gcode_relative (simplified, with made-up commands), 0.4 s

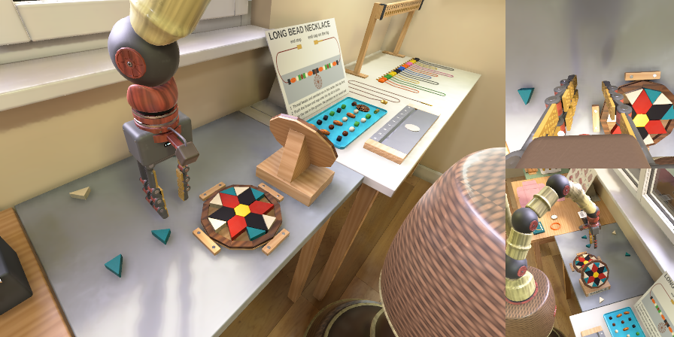R 386 520 824, 6 3 -100, 39 -92 0, 41. Camera 7 527 1202, 69 -33 -64, -39 -92 5

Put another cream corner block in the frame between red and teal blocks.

G91 G1 X53.0 Y69.2 Z-1.9 A1.6 B-4.1 C14.0 S41.4
